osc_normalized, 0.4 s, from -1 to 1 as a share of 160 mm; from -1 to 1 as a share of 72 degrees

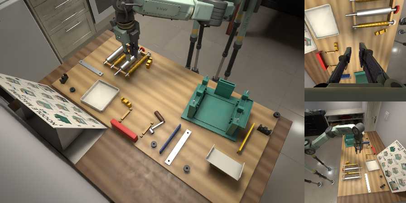R 729 -340 202, 0 0 -100, -91 42 0, 22. Base. Camera 1295 -47 795, -52 -19 -83, -30 95 -3

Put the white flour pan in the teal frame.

[0.000, 0.000, 0.000, 0.000, 0.000, 0.000, 0.64, 0.178, -0.472, 0.042]
